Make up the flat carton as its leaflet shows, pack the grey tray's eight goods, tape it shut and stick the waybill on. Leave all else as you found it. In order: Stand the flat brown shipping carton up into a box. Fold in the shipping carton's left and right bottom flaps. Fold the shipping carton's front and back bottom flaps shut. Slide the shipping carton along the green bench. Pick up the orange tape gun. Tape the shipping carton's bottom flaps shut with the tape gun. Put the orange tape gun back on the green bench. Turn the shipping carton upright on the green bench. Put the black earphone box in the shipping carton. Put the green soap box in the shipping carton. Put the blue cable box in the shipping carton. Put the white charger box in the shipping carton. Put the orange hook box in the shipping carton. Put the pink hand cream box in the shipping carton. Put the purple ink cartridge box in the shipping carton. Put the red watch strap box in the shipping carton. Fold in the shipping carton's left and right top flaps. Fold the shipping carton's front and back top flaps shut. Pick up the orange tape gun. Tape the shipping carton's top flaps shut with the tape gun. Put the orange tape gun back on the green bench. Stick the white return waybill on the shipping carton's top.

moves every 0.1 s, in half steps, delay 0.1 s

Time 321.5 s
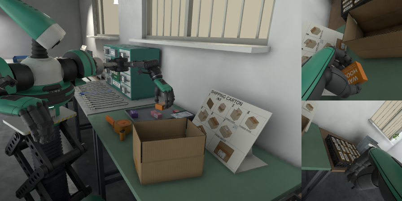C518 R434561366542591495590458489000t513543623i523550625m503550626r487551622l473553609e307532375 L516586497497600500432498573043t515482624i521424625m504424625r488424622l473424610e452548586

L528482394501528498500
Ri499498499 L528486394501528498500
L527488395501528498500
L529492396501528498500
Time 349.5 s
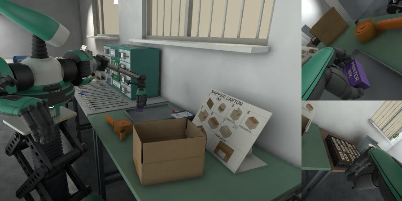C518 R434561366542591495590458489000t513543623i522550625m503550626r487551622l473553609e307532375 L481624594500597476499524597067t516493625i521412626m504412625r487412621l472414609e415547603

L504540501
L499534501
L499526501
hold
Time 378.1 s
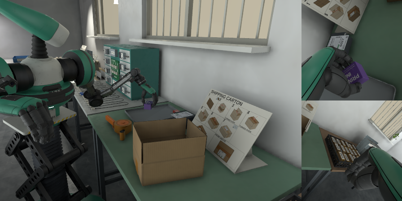C518 R434561366542591495590458489000t513543623i522550625m503550625r487551622l473553609e307532375 L499606556495600504407494536041t516481624i521425625m504425625r487426621l473428609e410602575

L532466402499528501500
L531464401499528501500
L528464401497528500500
L528466401497528500500
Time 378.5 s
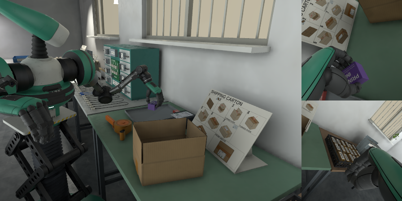C518 R434561366542591495590458489000t513543623i522550625m503550625r487551622l473553609e307532375 L506599535495600506417492555041t515481624i521425625m504425625r488426622l473428609e427596576

L529466400499526499500
L529466400499526499500
L528468398497526500500e575466463
L528468398496526499500e573474447
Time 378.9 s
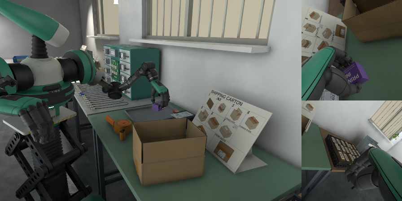C518 R434561366542591495590458489000t513543623i522550625m503550625r487551622l473553609e307532375 L512592514495600507429492570041t515481624i521425625m504425625r488426622l473428609e445587573

L526470397496526499500e566480436
L526472394496524499500
L528472393496524499500
L528476395496524499500
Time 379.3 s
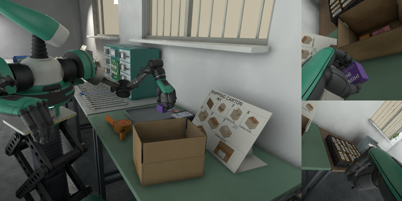C518 R434561366542591495590458489000t513543623i522550625m503550625r487551622l473553609e307532375 L518586492496600507443492582041t515481624i521425625m504425625r488426622l473428609e460582560

L529480394494524497500
L528484393494524497500
L529486391496522499500
L529490391496522499500
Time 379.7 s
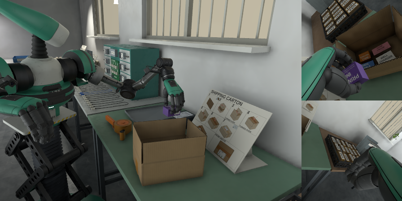C518 R434561366542591495590458489000t513543623i522550625m503550625r487551622l473553609e307532375 L524582470497600506459493591041t515481624i521425625m504425625r488426622l473428609e469577541

L530496392496522496500
L531508398496520496500
L523542424496514496500
L515578454497508497500
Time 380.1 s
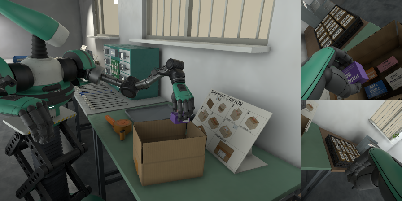C518 R434561366542591495590458489000t513543623i522550625m503550625r487551622l473553609e307532375 L531582448498600505473495596041t515481624i521425625m504425625r488426622l473428609e473568521

L510600477
L508606488
L504608493
L503604494
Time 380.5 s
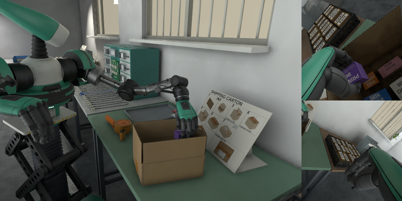C518 R434561366542591495590458489000t513543623i522550625m503550625r487551622l473553609e307532375 L534601442499600504477496597041t515481624i521425625m504425625r488426622l473428609e471573516

L501594496
L499580499
L499558499
L500540500499500499500
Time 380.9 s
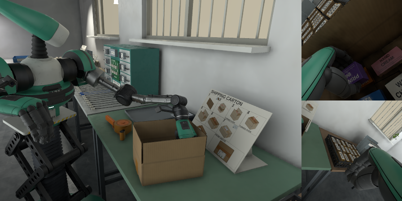C518 R434561366542591495590458489000t513543623i522550625m503550625r487551622l473553609e307532375 L534622441499600504477496597041t515481624i521425625m504425625r488426622l473428609e467579515

L500520500
hold
hold
hold
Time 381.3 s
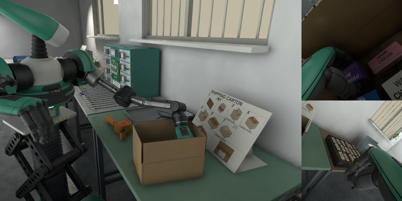C518 R434561366542591495590458489000t513543623i522550625m503550625r487551622l473553609e307532375 L534627441500600503477497597041t515481624i521425625m504426625r488426622l473428609e466581515

Lt499491499i500504500m500502500r500502500
Lt499500500i500500501m500501500r500500501l500500501
Lt500501500i500499500m500499500r500499500l500499500
Lt500501500i500499500m500498500r500498500l500498500
Lt500501500i500498500m500497500r500497499l500497499
Lt500502500i500497500m500497500r500497500l500497500
Lt500503500r500497500l500497500
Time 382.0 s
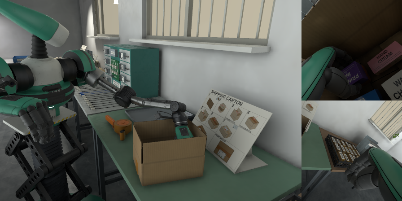C518 R434561366542591495590458489000t513543623i522550625m503550625r487551622l473553609e307532375 L534627441500600504477496597046t515484624i521423626m504423625r488424622l473426609e466581515

Lr500497500l500495500
Lm500499500l500494500
hold
hold
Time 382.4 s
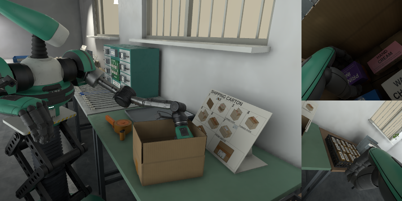C518 R434561366542591495590458489000t513543623i522550625m503550625r487551622l473553609e307532375 L534627441499600503477497597051t515486624i521421626m504421625r488420622l473418609e466581515

hold
L500474500
L500430500
L500398503
L496390504
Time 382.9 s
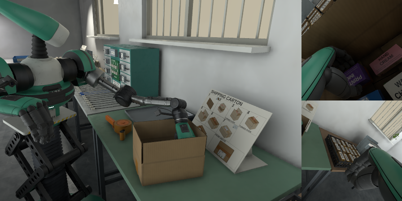C518 R434561366542591495590458489000t513543623i522550625m503550625r487551622l473553609e307532375 L534620441500600503477497597051t515486624i521421626m504420625r488420622l473417609e467579516

L493390505
L495390506
L497396519500496503500
L499408537500490503500
